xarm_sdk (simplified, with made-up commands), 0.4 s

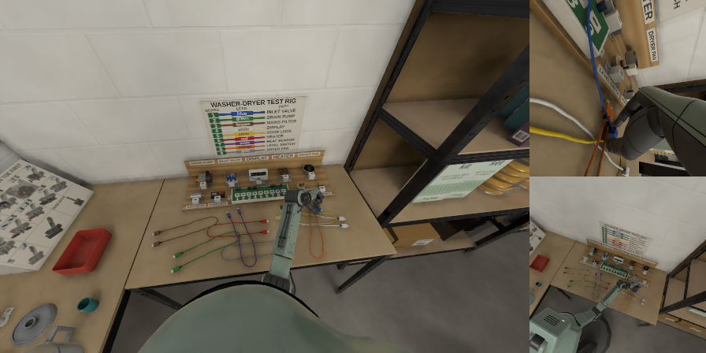R 533 -440 840, -32 -50 -81, 83 -55 1, 14, tips 19 33 149, 20 79 150, 8 53 89, -13 49 80. Base. Head -17 46. Camera 107 -24 1617, 67 -20 -72, -29 -96 0
arm.set_servo_cartesian([532.7, -440.1, 839.6, 179.3, 36.3, 56.1])
arm.set_gripper_position(104)
arm.move_thumb(19.1, 32.8, 148.9)
arm.move_index(20.4, 79.3, 150.4)
arm.move_middle(8.3, 52.6, 89.2)
arm.move_ring(-13.3, 48.6, 79.6)
base.move(0.0, 0.0, 0.0)
head.move(-17.0, 45.8)

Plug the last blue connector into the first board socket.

arm.set_servo_cartesian([532.1, -441.0, 837.6, 179.2, 36.3, 56.1])
arm.set_gripper_position(73)
arm.move_thumb(19.5, 36.6, 148.3)
arm.move_index(20.9, 75.8, 149.9)
arm.move_middle(8.2, 52.6, 89.2)
arm.move_ring(-13.4, 48.6, 79.7)
